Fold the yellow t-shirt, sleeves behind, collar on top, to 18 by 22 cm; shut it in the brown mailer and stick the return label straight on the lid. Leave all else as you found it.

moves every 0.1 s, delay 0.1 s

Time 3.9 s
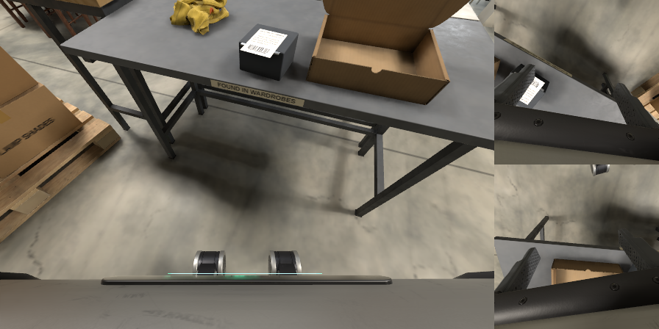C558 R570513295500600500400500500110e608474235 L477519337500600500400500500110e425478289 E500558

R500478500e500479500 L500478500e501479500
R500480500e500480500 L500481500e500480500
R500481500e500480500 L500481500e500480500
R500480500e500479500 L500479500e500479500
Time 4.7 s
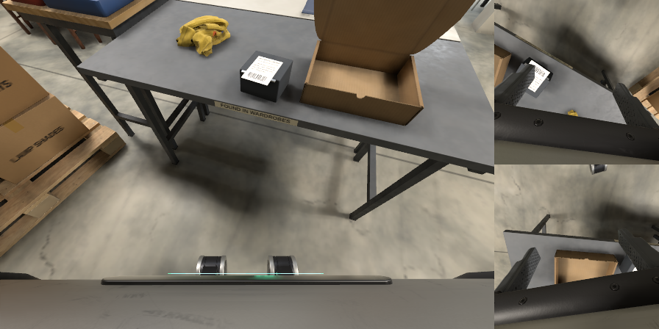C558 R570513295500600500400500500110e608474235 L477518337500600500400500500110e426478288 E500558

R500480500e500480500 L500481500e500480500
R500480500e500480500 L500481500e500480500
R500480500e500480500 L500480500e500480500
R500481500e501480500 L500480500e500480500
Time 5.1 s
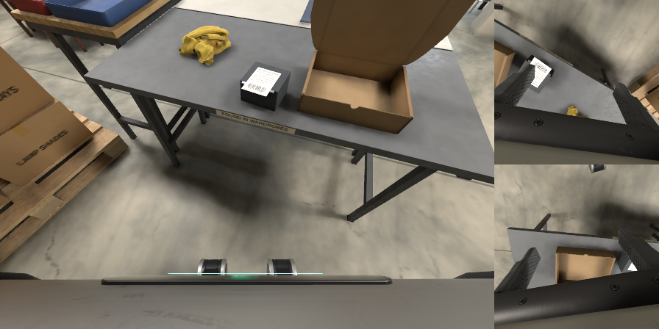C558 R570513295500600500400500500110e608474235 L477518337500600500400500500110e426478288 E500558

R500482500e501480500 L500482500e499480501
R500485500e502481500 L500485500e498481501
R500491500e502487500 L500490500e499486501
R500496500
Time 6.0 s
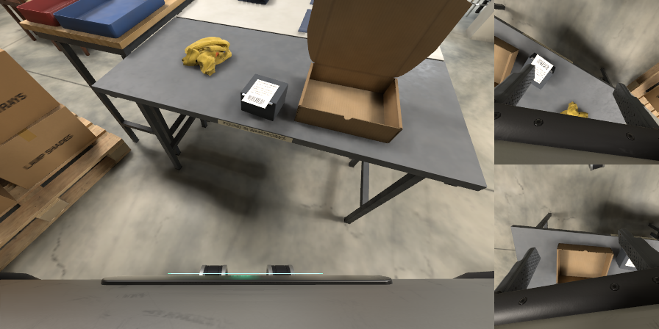C558 R570514295500600500400500500110e608473235 L477520337500600500400500500110e425477289 E500558

B501500506
R500500500 B502500516
B504500528
R499500501 B505500540
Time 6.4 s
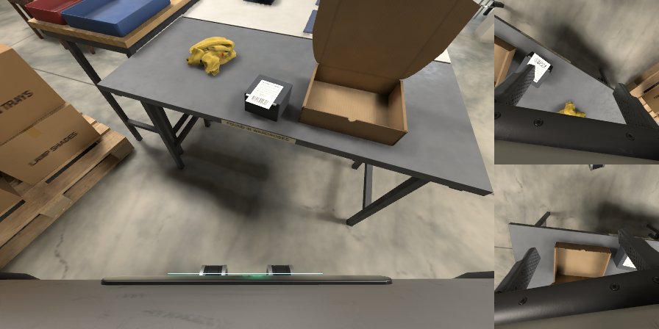C558 R570514295500600500400500500110e608473234 L477520337500600500400500500110e426477289 E500558

B506500550
L499500500 B507501558
B509501565
L498500500 B510501571
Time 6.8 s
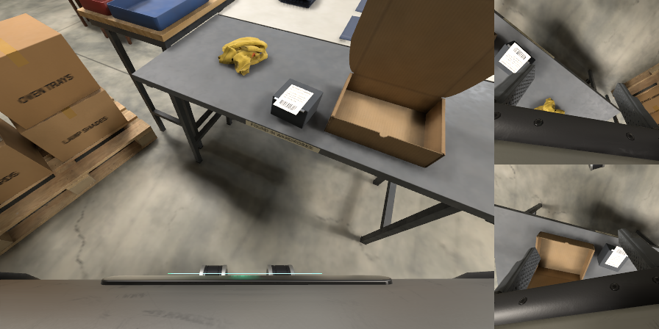C558 R570514295500600500400500500110e608473232 L477520337500600500400500500110e426477290 E500558

B510500575
B510500578
B510501580
B510501580
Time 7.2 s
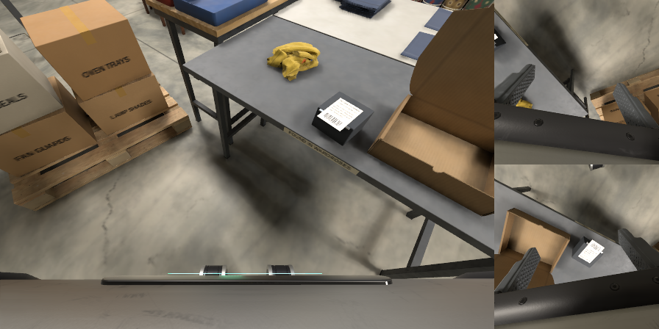C558 R570514295500600500400500500110e608473231 L477520337500600500400500500110e426477290 E500558

R499500501 B510501577
B509501573
B509501568
B508500561
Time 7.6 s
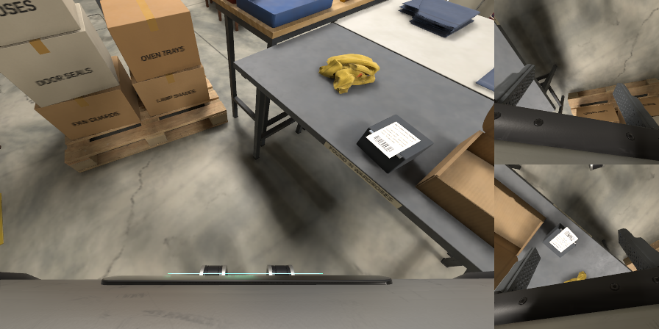C558 R570515295500600500400500500110e608473232 L477520337500600500400500500110e426477290 E500558

B507500552
R501500499 L501500500 B505500543
B504500533
L501500500 B503500522
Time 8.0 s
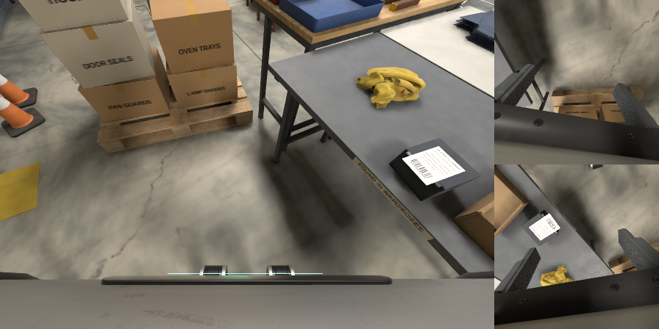C558 R570514295500600500400500500110e608473233 L477520337500600500400500500110e425477289 E500558

B502500511
R501500499 L502500500 B503500503
B510500500
B520500499
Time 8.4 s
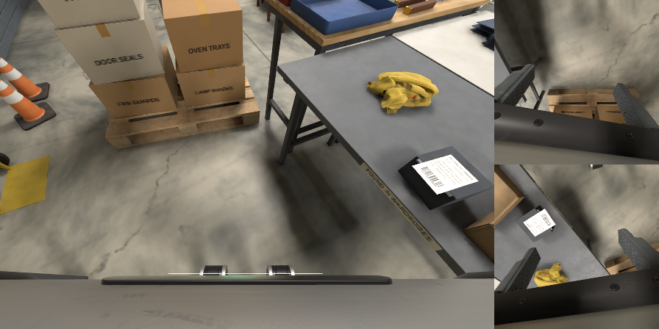C558 R570514295500600500400500500110e608473235 L477520337500600500400500500110e425477289 E500558

B530500500
B538500500
B546500500
B553500500
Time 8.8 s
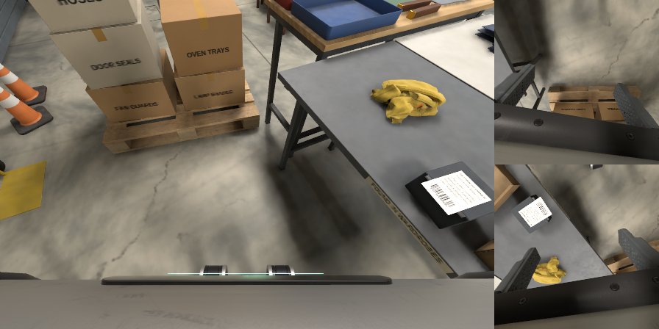C558 R570514295500600500400500500110e608473233 L477520337500600500400500500110e425477286 E500558

B559500500
B563500500
B567500500
B569500500
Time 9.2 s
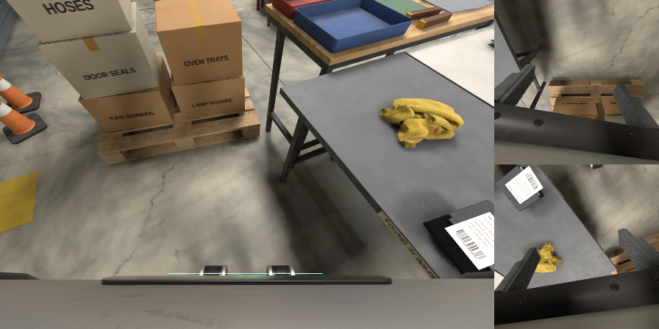C558 R570514295500600500400500500110e608473231 L477520337500600500400500500110e425477285 E500558

B570500500
B569500500
B567500500
B564500500
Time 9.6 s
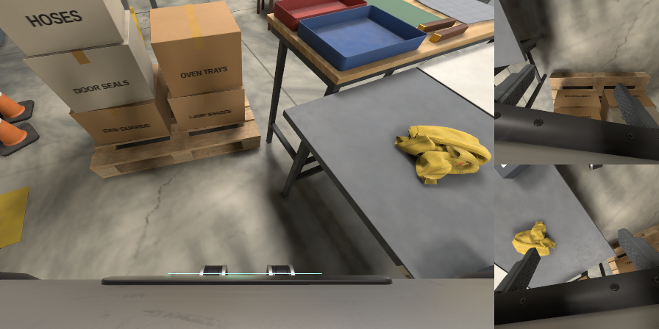C558 R570514295500600500400500500110e608473231 L477520337500600500400500500110e425477285 E500558

B560500500
B555500500
B548500500
B540500500
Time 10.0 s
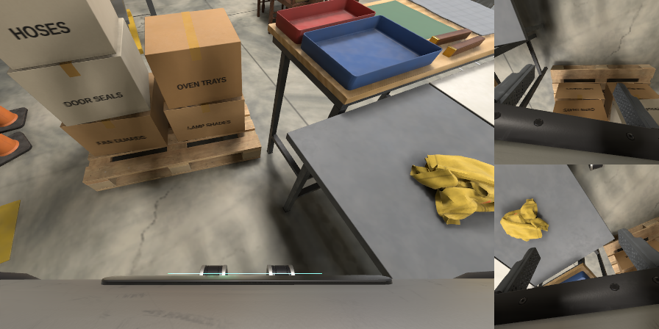C558 R570514295500600500400500500110e608473232 L477520337500600500400500500110e425477286 E500558

B532500500
B523500500
B513500500
hold
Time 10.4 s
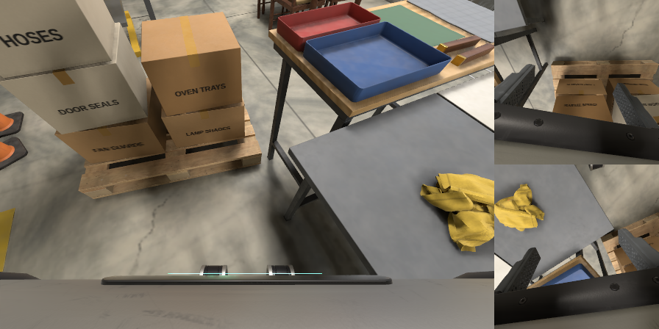C558 R570514295500600500400500500110e608473234 L477520337500600500400500500110e425477288 E500558

B501500495
B502500486
B504500477
B505500468
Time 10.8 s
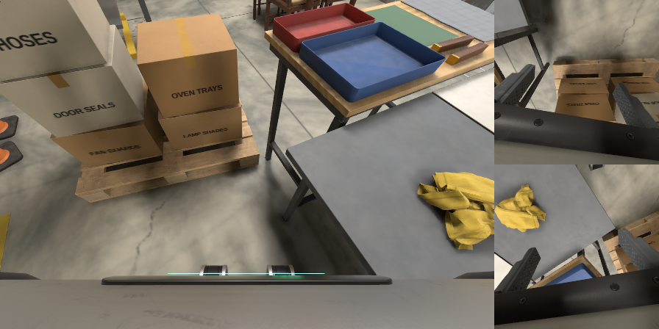C558 R570514295500600500400500500110e608473236 L477520337500600500400500500110e425477288 E500558

R501500500 B506500460
R501500499 L501500500 B508500453
B509500446
B510499439
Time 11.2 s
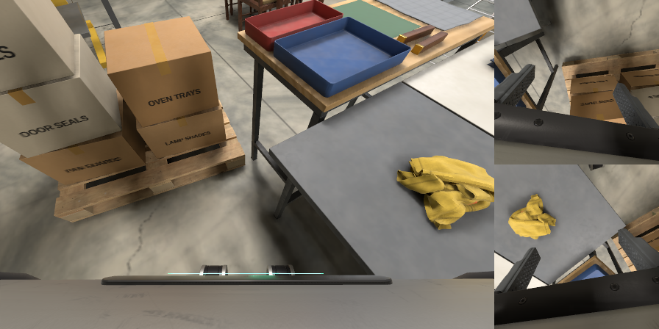C558 R571514295500600500400500500110e608474236 L478520337500600500400500500110e424477287 E500558

B510499434
L501499499 B511499429
B511499424
B512499421
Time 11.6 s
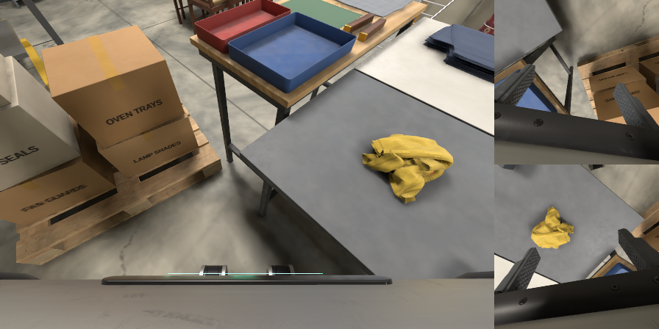C558 R571514295500600500400500500110e608474237 L478520337500600500400500500110e424477286 E500558

R501500499 L501500500 B512499419
B513500418
B513499417
B512499417
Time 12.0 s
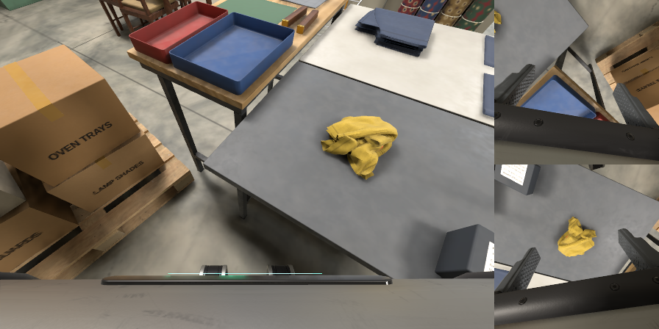C558 R571514294500600500400500500110e608474237 L478520337500600500400500500110e424477286 E500558

B512499419
B512499422
B512499425
B511499429
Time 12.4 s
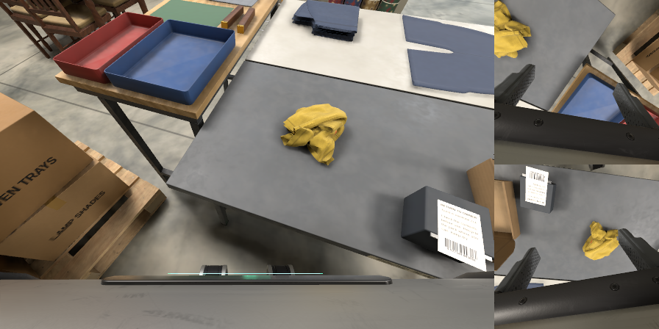C558 R571514294500600500400500500110e608474237 L478520337500600500400500500110e424477286 E500558

R500500500 L500500500 B510500434
B509500440
L499500500 B508500446
B507499453
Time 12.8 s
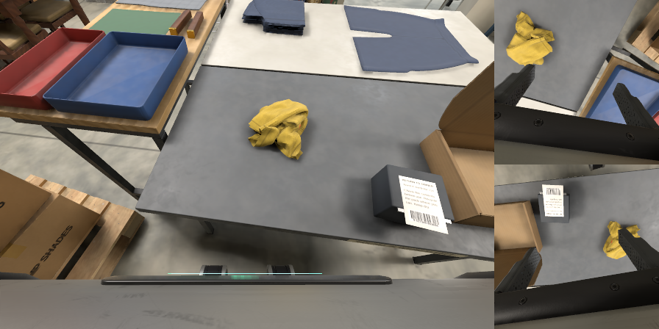C558 R571514294500600500400500500110e609474236 L478520337500600500400500500110e424477287 E500558

R500500501 B506499461
B505500469
L499500500 B503500478
B502500487
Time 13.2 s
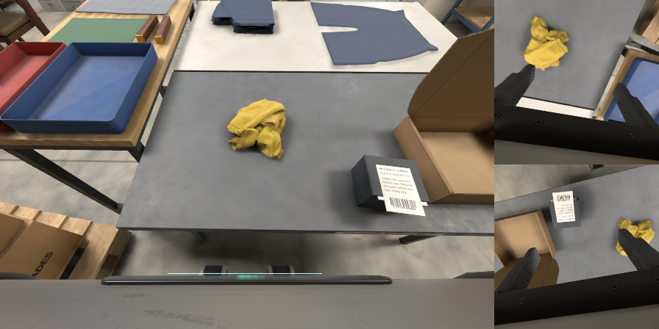C558 R571514295500600500400500500110e608474235 L478520337500600500400500500110e425477288 E500558

R499500500 L499500499 B501500495
hold
hold
hold
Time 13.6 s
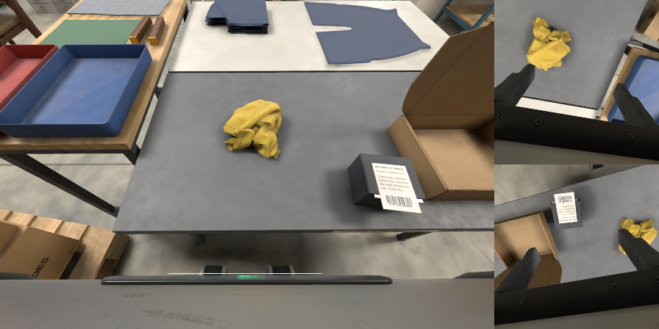C558 R570514295500600500400500500110e608473235 L477520337500600500400500500110e425477289 E500558

hold
hold
R499502501500501500497 L500502500500499500497
R494511505499506501500 L500510500499494499500
R489521509498512502496 L500519499497488498496
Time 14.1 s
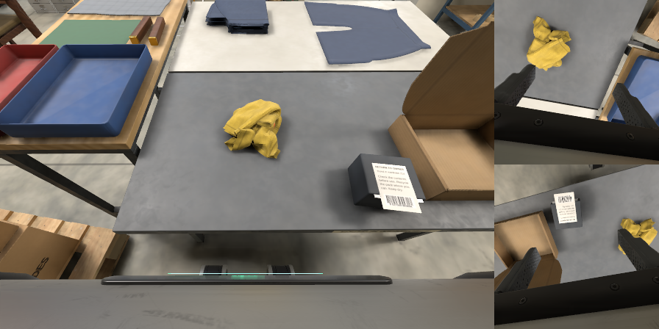C558 R570515295500600500400500500107e608473235 L477520337500600500400500499107e425477289 E500558

R486526512497514503500e499500517 L500524500497485497500
R485526512497515503496e501502520 L500525500497485497496
R485526512497515503500e500502520 L501525499497486497500
R485526512497515503497e501504521 L501524499497486497497
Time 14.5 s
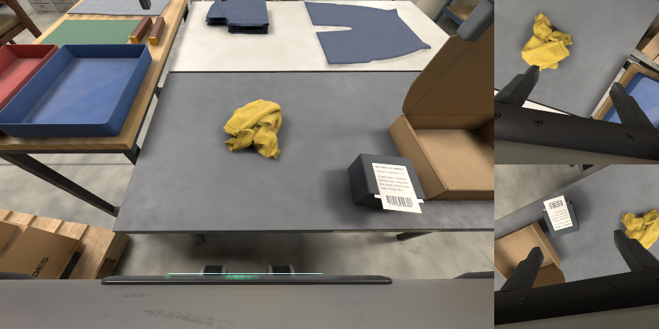C558 R565525299496600496402497520099e607473242 L478530337504600497402503480099e422480290 E500558

R485526511497515503500e500504520 L500524499497485497500
R486526512498514503496e499504519 L501524499497485497496
R486526512498514503500e499505520 L501524499497485497500
R485526512498515503496e501508522 L500524500497485497496
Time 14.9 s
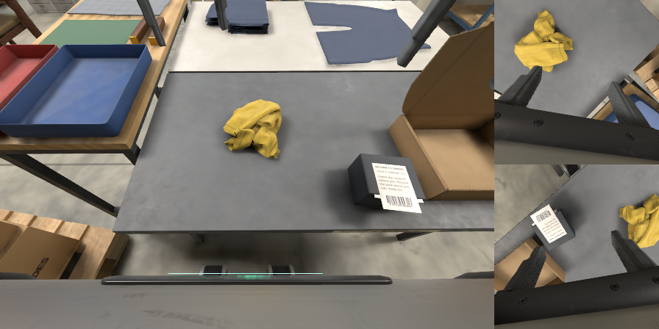C558 R558536304491599493409494541092e607474251 L478540336510599494409506459092e419483291 E500558

R485526512497515503500e498506521 L500524500497485497500
R486526512497515503497e497507521 L501524500498486497497
R486525512498515503500e498509521 L501524500498486497500
R485525513498514504497e499512522 L501524500497485497497
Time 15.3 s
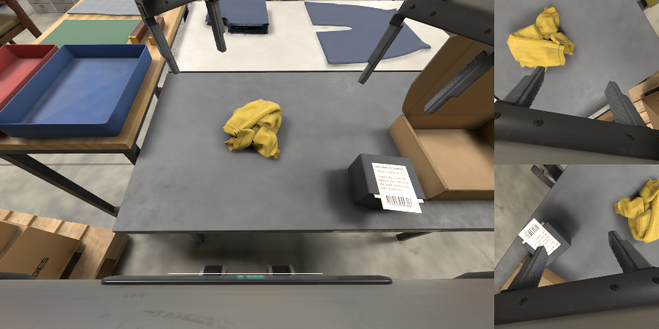C558 R552547309485599492421493560085e606477260 L478551336515599492421508439085e417487293 E500558

R485526513498514504500e499513522 L500524500497485497500
R486526512497515503496e499514522 L500524500497486497496
R486525512497515503500e498514521 L500524499497486497500
R485526512498515503496e498516520 L501523500497485497496
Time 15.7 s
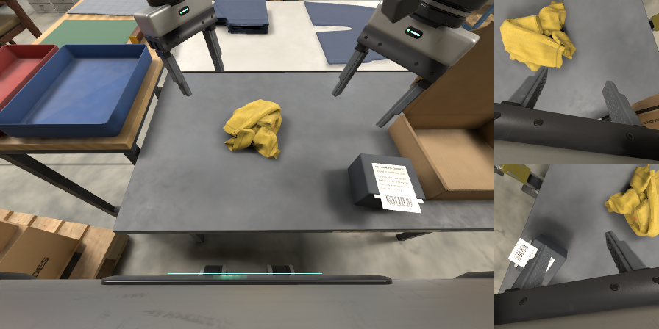C558 R546559315479597492436493577078e605482270 L478561336521597492436508423078e415490294 E500558

R485526513498515503500e495514520 L501524500497485497500
R486525513498514503497 L501524500498485497497
R486525513497514503500 L500524500498486497500e494512503
R485526512497515503496 L500523500497486497496e493516504
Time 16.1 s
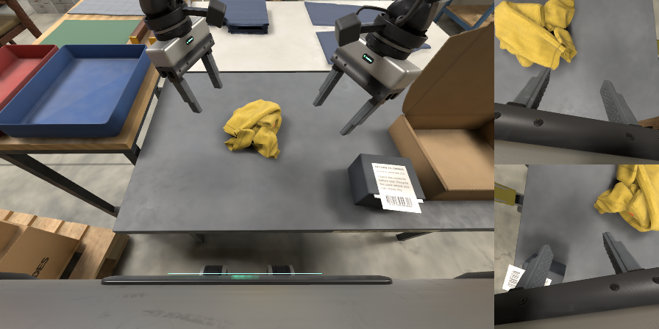C558 R539570320473596493455494589071e602487279 L479572336527596494456507411071e413494295 E500558

R485526513498515503500 L500524501497485497500e494515504
R486526513498515503496e490513518 L501524501497485497496e494516504
R486526513497515503500e491515517 L501524500497485497500e493518503
R486526513497515503497e489515517 L501524500497485497497e493519503
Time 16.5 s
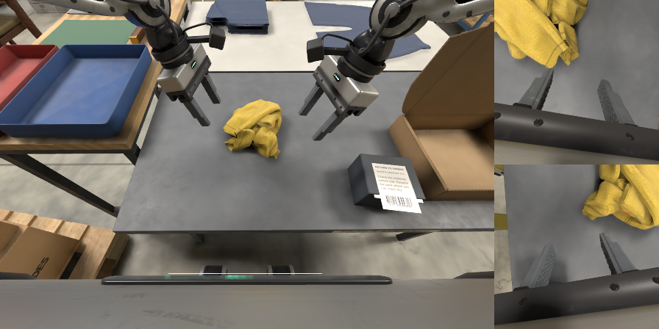C558 R533581326468595496476496597063e597492287 L479582336533594496476504403063e410501297 E500558

R485525513498514503500e491518516 L500524501497486497500e495516502
R486523512498513503500e496522514 L500522501498487497500e496515502
R492515507499509502500e499516508 L500514500499491499500e497510501
Le500504501
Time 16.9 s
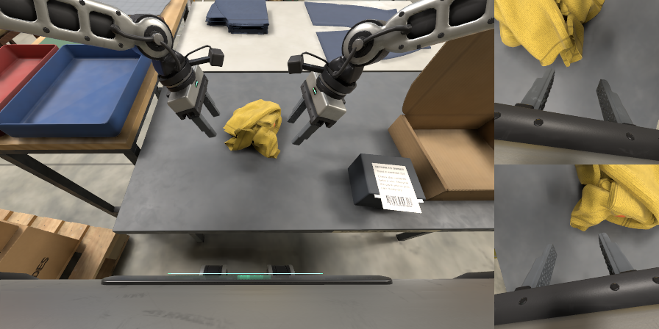C558 R527592331463593499497500600060e593500294 L479592337537593499498500400060e408508298 E500558

R500500500 L501499500500500500500
L500499500
L500500500
R501498500
